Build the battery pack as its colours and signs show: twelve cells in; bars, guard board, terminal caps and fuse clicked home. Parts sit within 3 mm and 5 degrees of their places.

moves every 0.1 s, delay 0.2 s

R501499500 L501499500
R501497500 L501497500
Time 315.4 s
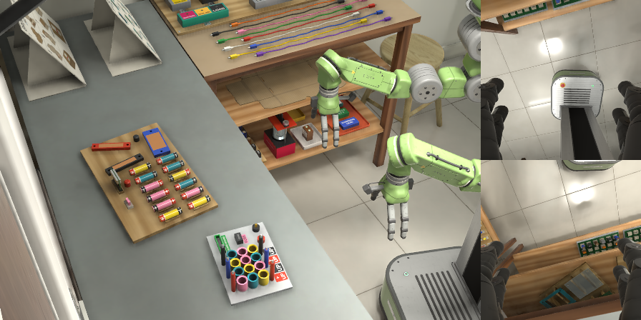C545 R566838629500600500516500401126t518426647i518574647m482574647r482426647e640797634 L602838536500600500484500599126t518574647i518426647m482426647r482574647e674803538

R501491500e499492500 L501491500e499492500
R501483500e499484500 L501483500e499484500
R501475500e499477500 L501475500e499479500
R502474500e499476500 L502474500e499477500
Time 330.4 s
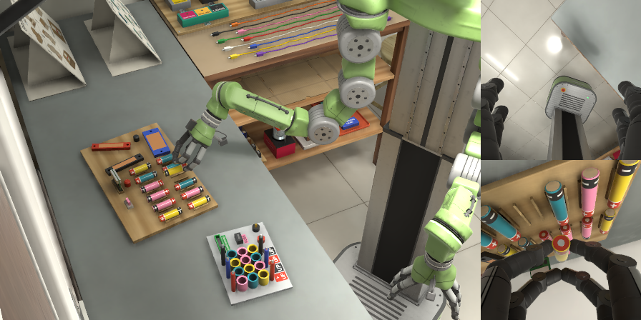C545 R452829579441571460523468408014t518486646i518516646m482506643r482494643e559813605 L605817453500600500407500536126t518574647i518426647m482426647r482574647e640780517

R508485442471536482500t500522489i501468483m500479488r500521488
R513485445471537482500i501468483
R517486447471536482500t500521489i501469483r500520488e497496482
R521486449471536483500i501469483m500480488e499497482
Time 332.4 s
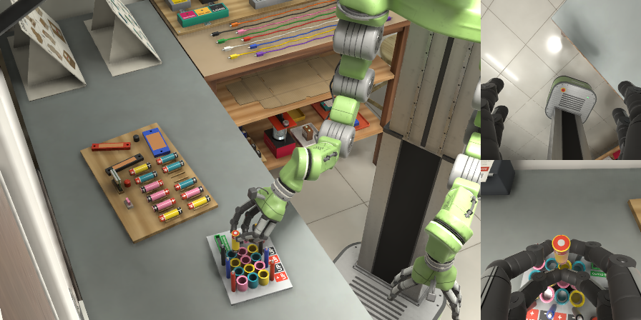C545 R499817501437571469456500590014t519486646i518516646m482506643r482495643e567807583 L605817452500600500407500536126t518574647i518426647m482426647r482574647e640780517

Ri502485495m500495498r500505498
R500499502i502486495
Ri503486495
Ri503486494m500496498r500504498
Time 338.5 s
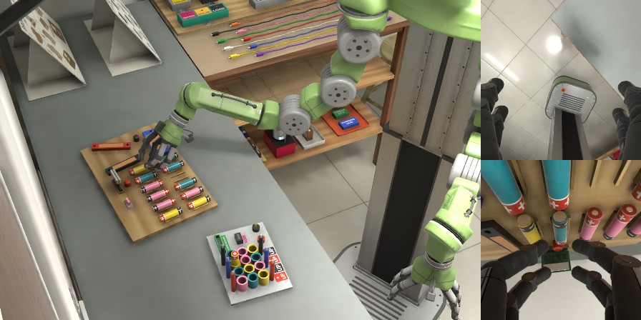C545 R427838591442570459550491414026t519479647i518521647m482521646r482480647e539807610 L605817453500600500407500536126t518574647i518426647m482426647r482574647e640780517

R502499499
hold
hold
hold
R502501500
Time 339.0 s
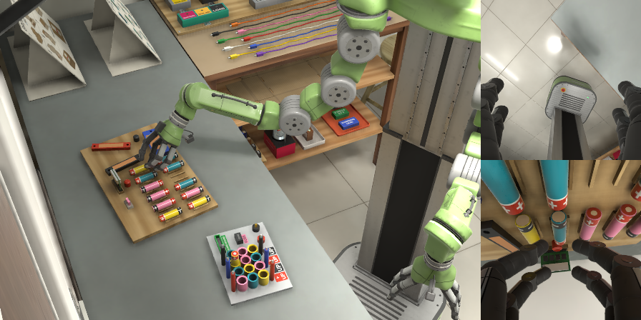C545 R427838591442570459550491414026t519479647i518521647m482521646r482480647e540807610 L605817453500600500407500536126t518574647i518426647m482426647r482574647e640780517

R502505500
R502511500
R501515500
R501516501
R502513501
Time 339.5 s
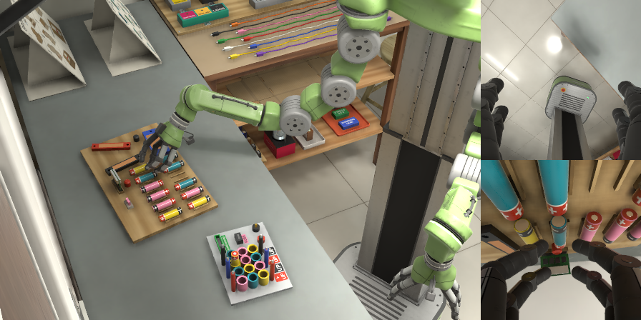C545 R427841591442570459550491414026t519479647i518521647m482521646r482480647e540808610 L605817453500600500407500536126t518574647i518426647m482426647r482574647e640780517

R502508500
R502505500t500504500i500497500m500498500r500503500
Rt500506500i500495500m500492500r500505500
R501500500t500506500i500495500m500495500r500505500
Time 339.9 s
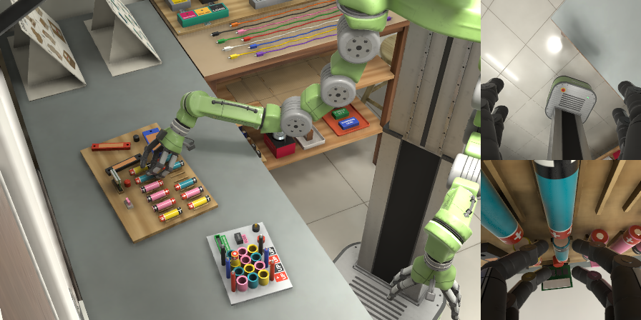C545 R428846591442571459550491414026t519479647i518521647m482521646r482480647e541809610 L605817453500600500407500536126t518574647i518426647m482426647r482574647e640780517

R501500500500499500500t500506499i500495500m500495500r500505500
R501500500t500506499i500499500m500495500r500505500
Rt500507497i500491497m500492497r500508497
R501500500t500516493i500476489m500479490r500520490
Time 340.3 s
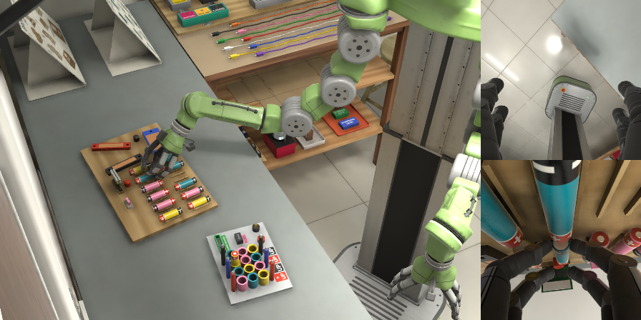C545 R428847591442570459550491414017t518484647i518517647m482515647r482485647e540809610 L605817453500600500407500536126t518574647i518426647m482426647r482574647e640780517

Rt500523488i500464480m500471482r500530482
Rt500520490i500469484m500480488r500520488
Rm500482490
Rt500514494i500477490m500489495r500511495
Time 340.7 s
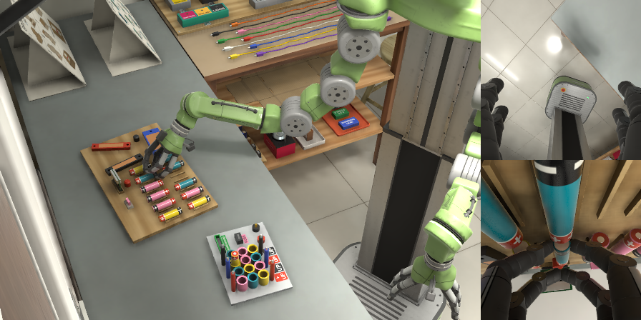C545 R428847591442571459550491414014t518487646i518516646m482505642r482495643e540809610 L605817453500600500407500536126t518574647i518426647m482426647r482574647e640780517

R501498500t500508497i500485494m500497499r500504499
R501494500
R502488499501499501500r500504498
R508479491505496503500i500486494
R515473481511492505500
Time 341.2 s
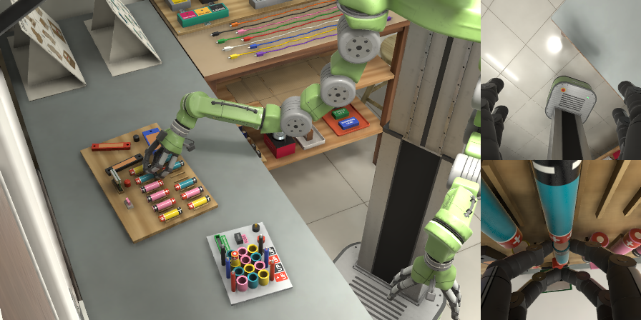C545 R428846591442571459550491414015t518485647i518516646m482506643r482494644e541808610 L605817453500600500407500536126t518574647i518426647m482426647r482574647e640780517

R524471469518487508500t500511495i500483493m500493497r500507497
R531472459523482510500t500514494i500480491m500490495r500510495
R535474453527479511500t500516493i500477489m500487493r500513493
R536477451529478511500t500518491i500474487m500484491r500516491
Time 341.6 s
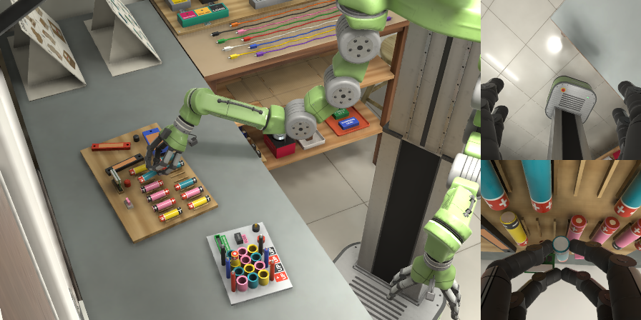C545 R435836581441573465562513423015t518486647i518516646m482506643r482494643e547810605 L605817453500600500407500536126t518574647i518426647m482426647r482574647e640780517

R537482449530477510500t500520491i500471486m500482490r500518490
R538485449530477509500t500521490i500470485m500481489r500519489
R538487449530476508500t500521489i500469483m500480488r500520488
R538487448531476506500
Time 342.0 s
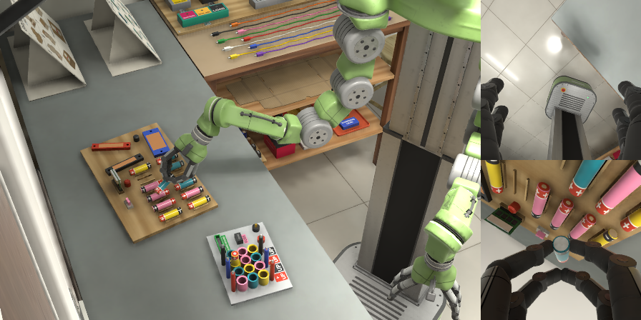C545 R450827561439576478577549459014t518486646i518516646m482505643r482495643e555811597 L605817453500600500407500536126t518574647i518426647m482426647r482574647e640780517

R537487448531477505500i500469484
R538487448531477504500
R538488449531477503500t500521489i500468483m500479488r500521488
R537487449531477502500
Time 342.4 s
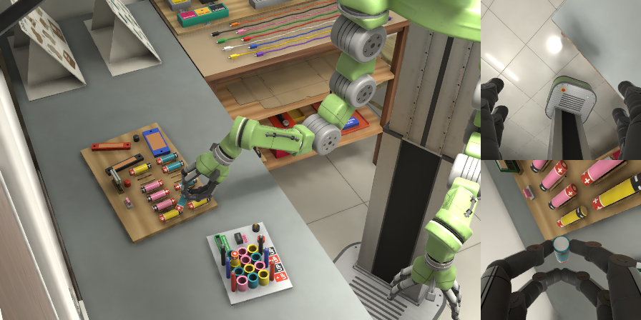C545 R465822540437577492576564512013t518486646i518516646m482505642r482495643e557809587 L605817453500600500407500536126t518574647i518426647m482426647r482574647e640780517

R537488449531477500500
R537489450530478499500t500519491i499471485m500483490r500518490
R536493452529480498500t500512495i499480492m500491496r500509496
R535497453528481497500t500509496i499484494m500496498r500505498
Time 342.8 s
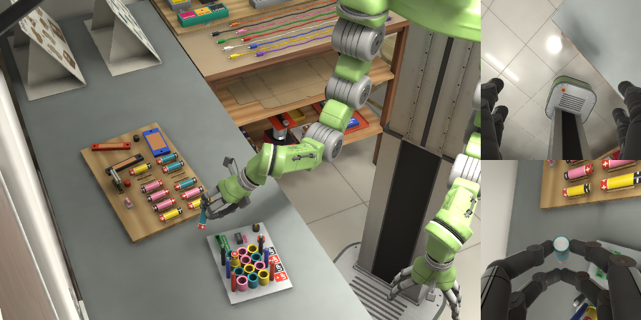C545 R481817518435576506562548562013t518486646i518516646m482505642r482495643e558803571 L605817452500600500407500536126t518574647i518426647m482426647r482574647e640780517

R532500456526482497500i499484494
R529501461524483496500i499484494m500495498
R522502472518487497500t500513495i499481492m500491496r500509496
R515501482511492497500t500512495i499482492m500492496r500508496
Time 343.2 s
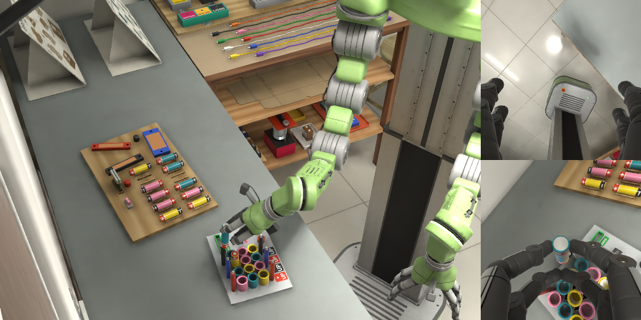C545 R495816499434573519542515589015t518485646i518516646m482506643r482494643e561794555 L606817452500600500407500536126t518574647i518426647m482426647r482574647e640780517

R507501492505496498500t500511496i499484494m500493497r500506497
R502499499t500512495i499482492m500492496r500508496
Rt500511495i499484493m500494497r500506497
Ri499484493
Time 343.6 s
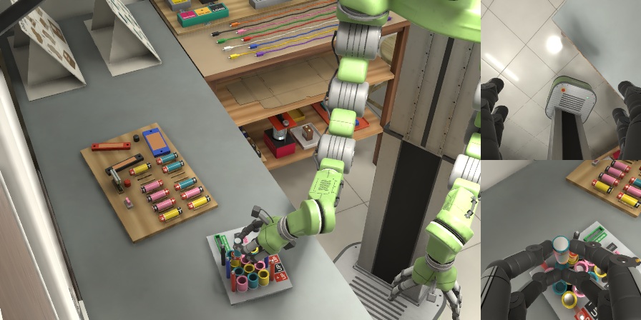C545 R500817492435572523533499594015t518485646i518516646m482506643r482494643e562790550 L606817452500600500407500536126t518574647i518426647m482426647r482574647e640780517

Rt501511496i499484494
Ri499484494
R500500502i499483494m500493497r500507497
R499500502i499484493
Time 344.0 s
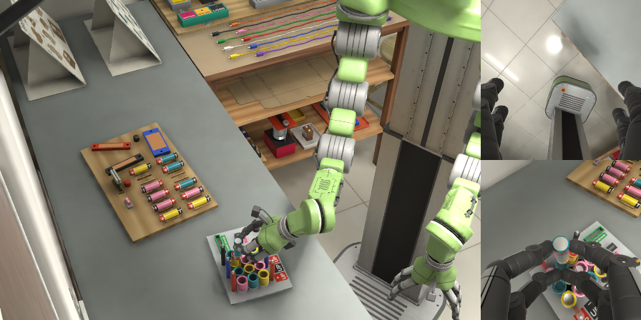C545 R500817492435572523533500594015t519485646i518516646m482506643r482494643e562791550 L606817452500600500407500536126t518574647i518426647m482426647r482574647e640780517

hold
hold
Ri499485494m500494497r500506497
hold
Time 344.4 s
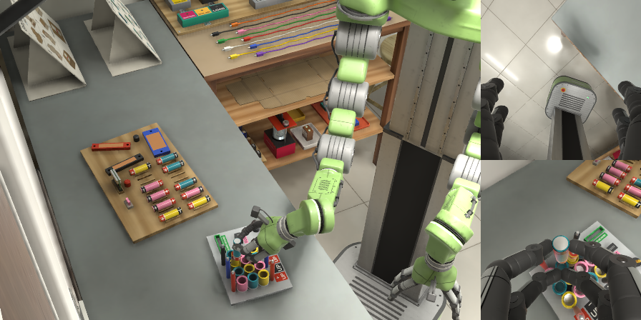C545 R500817492435572523533500594015t519485647i518516646m482506643r482494643e562791550 L606817452500600500407500536126t518574647i518426647m482426647r482574647e640780517

R501502502
R501507502499500500500
R501516501498500499500
R501525501498500499500
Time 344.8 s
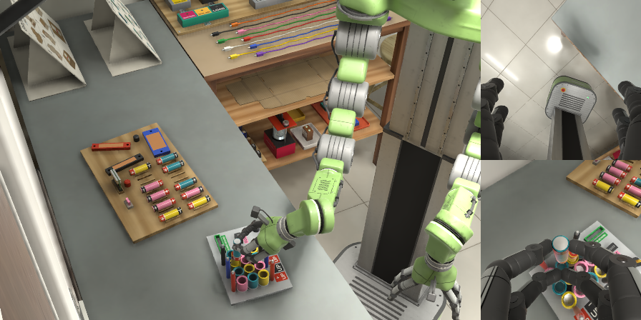C545 R500818492435572522533500594015t519485647i518516646m482506643r482494643e562791551 L606817452500600500407500536126t518574647i518426647m482426647r482574647e640780517

R501529502
R501528502499500500500
R500524501t499512495i500484494m500493497r500507497
R501522501t499511496i500486495m500495498r500505498
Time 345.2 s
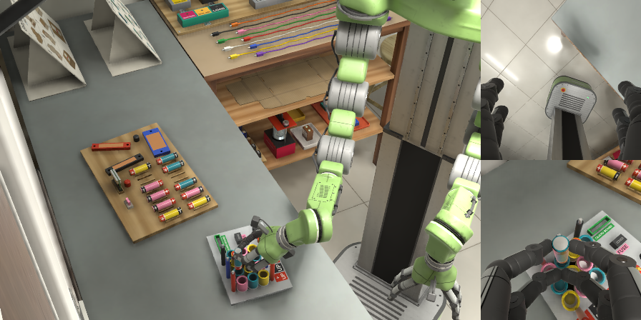C545 R500830492436573521533502594015t519485647i518516646m482506643r482494643e562794553 L606817452500600500407500536126t518574647i518426647m482426647r482574647e640780517

R500517502t500512495i500484494m500493497r500507497
R501512502t500511496i500485495m500495498r500505498
R500507502i500485494
hold
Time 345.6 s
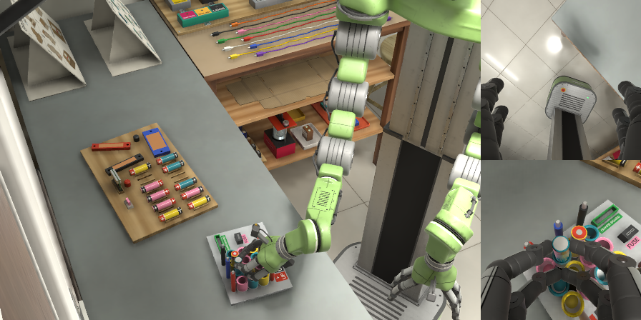C545 R500837492436573521533502594015t519485647i518516646m482506643r482494643e563796553 L606817452500600500407500536126t518574647i518426647m482426647r482574647e640780517

Rt500510496
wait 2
R500500501t500505498i500493498m500498499r500502499
Rt500501500i500500501m500499500r500501500
Rt500499500i500501500m500501500r500499500
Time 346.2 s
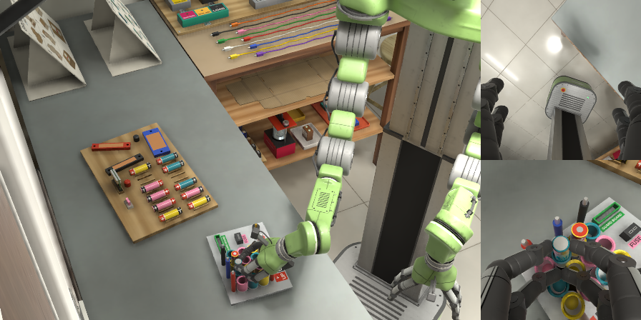C545 R500838492436574521533502594015t518485647i518516646m482506643r482494643e563796553 L606817452500600500407500536126t518574647i518426647m482426647r482574647e640780517

Rt500498500i500501500m500502500r500498500
Rt500498500i500502499m500502500r500498500
Rt500497499i500502499m500503500r500497500
Rt500496499i500504499m500508501r500491501
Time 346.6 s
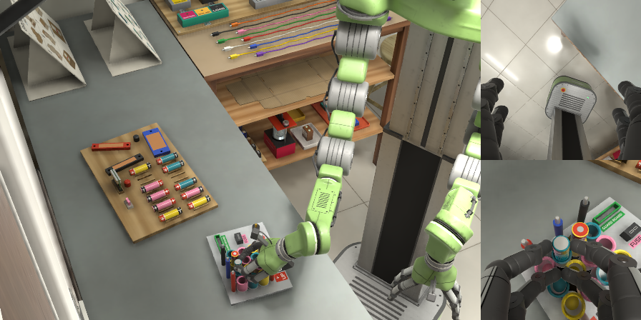C545 R500839492436574521533502594019t518483647i518518647m482508643r482492644e563796553 L606817452500600500407500536126t518574647i518426647m482426647r482574647e640780517

Rt500497500i500502500m500510502r500490502
R501495502m500509502r500491502
R500488502m500506502
R499479503499501500500r500497501
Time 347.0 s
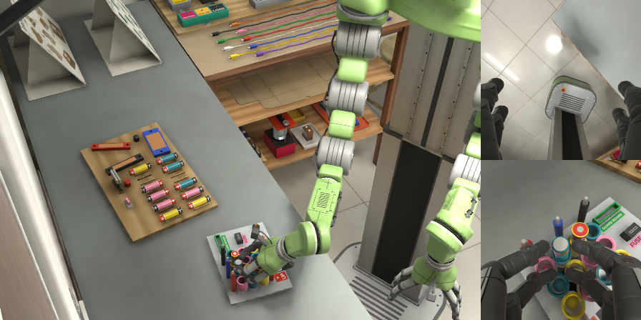C545 R500838492436574521533502594026t518479647i518521646m482516645r482484645e563796553 L606817452500600500407500536126t518574647i518426647m482426647r482574647e640780517

R497473506496503501500m500502501r500498501
R489475517488508503500
R480483529479513505500
R471492541470519506500
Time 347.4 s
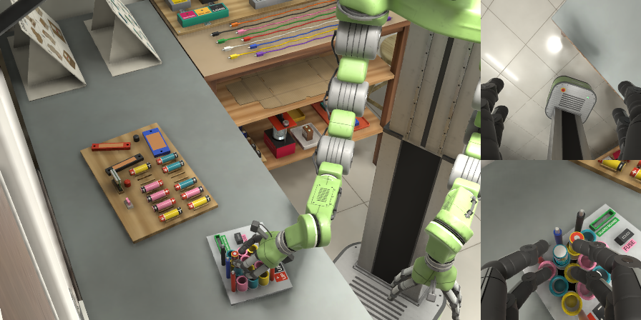C545 R500830493435574519535507593026t518479647i518521647m482520646r482480646e562796556 L606817452500600500407500536126t518574647i518426647m482426647r482574647e640780517

R465498549464523507500
R462502553461525506500
R462504553460525504500
R463505552460525502500
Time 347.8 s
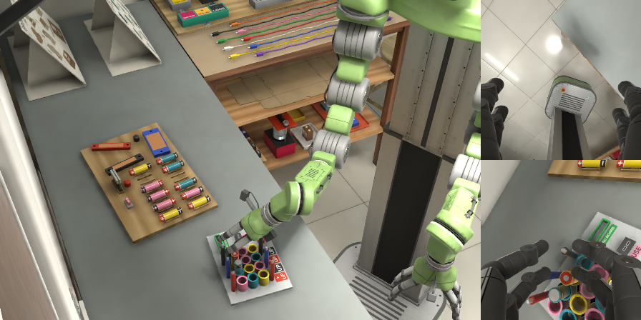C545 R487827510433574504557548567026t518479647i518521647m482520646r482480647e562807576 L606817452500600500407500536126t518574647i518426647m482426647r482574647e640780517

R464506551460525500500
R464506551460524498500
R464507551460524496500
R465507551460523495500
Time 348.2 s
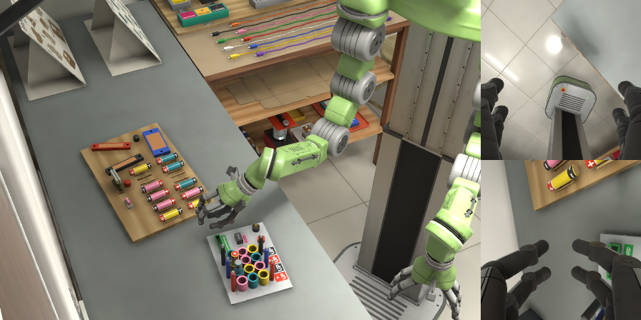C545 R471829531431571486571571506026t518479647i518521647m482520646r482480647e565812594 L605817453500600500407500536126t518574647i518426647m482426647r482574647e640780517

R465508550460522493500
R465509548461521492500
R467510547462520491500
R468510545464519490500
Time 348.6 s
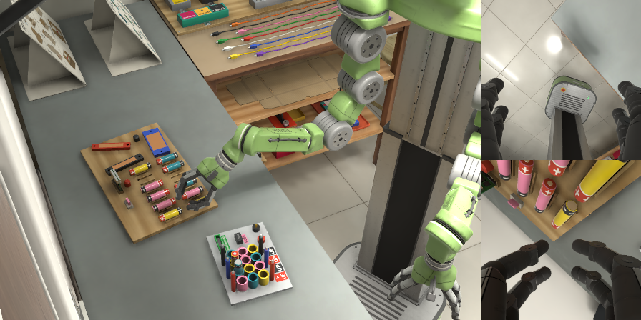C545 R455832552430564469569548446026t518479647i518521647m482520646r482480647e566814602 L605817453500600500407500536126t518574647i518426647m482426647r482574647e640780517

R471509542466517489500
R478507532474512491500
R486504521483508494500
R494502510492504497500
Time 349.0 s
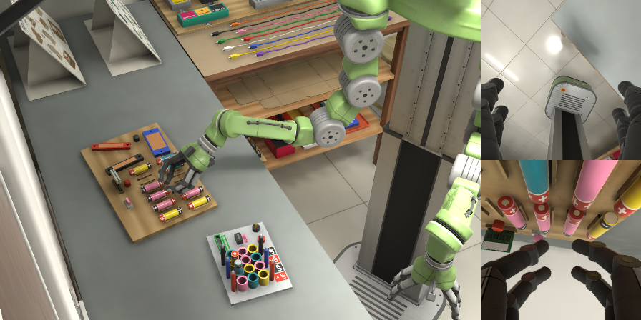C545 R442836569430556456554502416026t518479647i518521647m482520646r482480647e561814605 L605817453500600500407500536126t518574647i518426647m482426647r482574647e640780517

hold
hold
hold
hold
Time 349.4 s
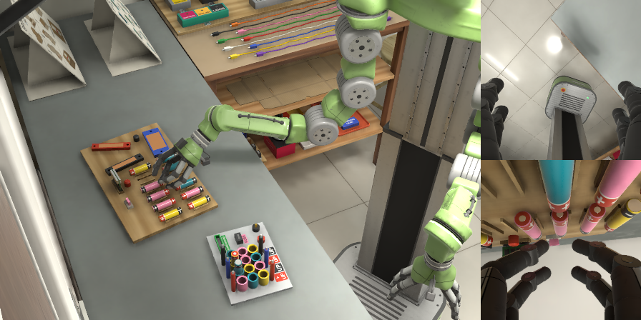C545 R439837573430554454550491414026t518479647i518521647m482520646r482480647e560814606 L605817453500600500407500536126t518574647i518426647m482426647r482574647e640780517

hold
R502499499
hold
hold
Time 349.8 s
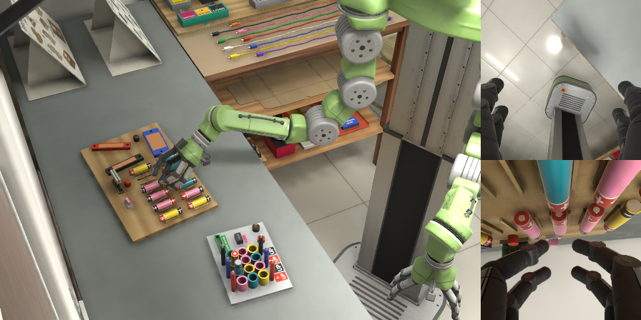C545 R439837572430554454550491414026t518479647i518521647m482520646r482480647e560814606 L605817453500600500407500536126t518574647i518426647m482426647r482574647e640780517

hold
R501502501
R501506501
R501511501
R501515500
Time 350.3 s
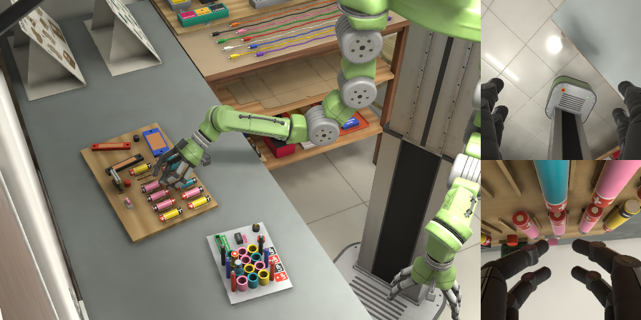C545 R440838572430554454550491414026t518479647i518521647m482520646r482480647e560814605 L605817453500600500407500536126t518574647i518426647m482426647r482574647e640780517

R501516500
R501514500
R501508501
R501504501t500504500i500497500m500498500r500503500
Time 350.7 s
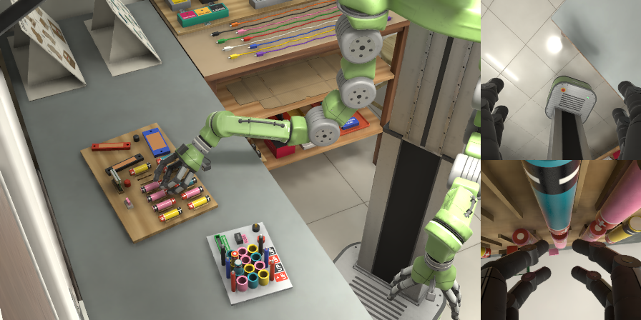C545 R439844572430554454550491414026t518479647i518521647m482520646r482480647e560815606 L605817453500600500407500536126t518574647i518426647m482426647r482574647e640780517

R501501501t500506500i500492500m500495500r500505500
R501501500t500506500i500495500r500505500
Rt500506500i500495500m500495500r500505500
Rt500501499i500500499m500495500r500505500
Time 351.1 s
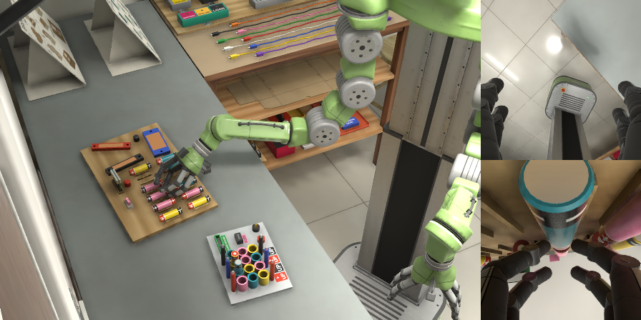C545 R439846572430554454550491414018t518483647i518518647m482518647r482482647e561815606 L605817453500600500407500536126t518574647i518426647m482426647r482574647e640780517

Rm500495500r500505500
Rt500511495i500485494m500488495r500512495
Rt500521491i500472487m500477487r500523487
Rt500527486i500463479m500470480r500530480
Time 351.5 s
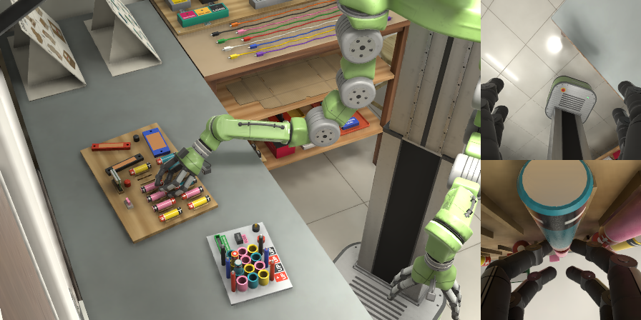C545 R439847572430554454550491414018t518484647i518518647m482512646r482488647e560815605 L605817453500600500407500536126t518574647i518426647m482426647r482574647e640780517

Rt500524488i500464481m500477486r500524485
Rr500522486
Rt500522489i500465482r500522487
Ri500466482m500479488
